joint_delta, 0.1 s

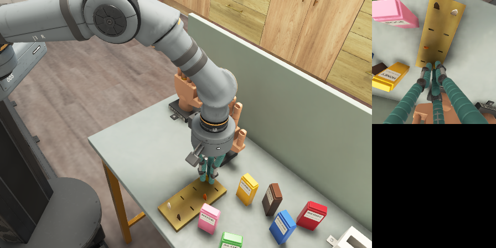R joints 36 -38 68 68 -16 48 -114, 664 -84 39, 4 -4 -100, -96 -29 -3, 13. Torso joints 830. Base. Camera 625 -529 682, -5 70 -71, 99 11 4

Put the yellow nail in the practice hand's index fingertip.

R499501499499500502499487 B500500500
